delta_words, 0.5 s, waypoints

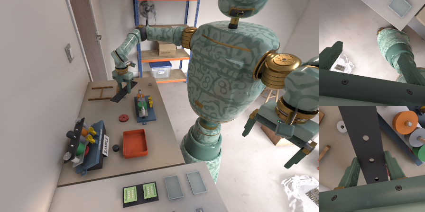R -197 510 769, 0 100 1, 92 1 -38, 48. L 303 351 258, 0 100 0, -54 0 84, 110. Base. Camera 1528, 1 63 77, 100 -2 0

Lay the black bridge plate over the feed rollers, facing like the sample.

R right 53 up 12 near 43 tipnear 1 ccw 34 tipright 1 close 10 L right 0 B500500500
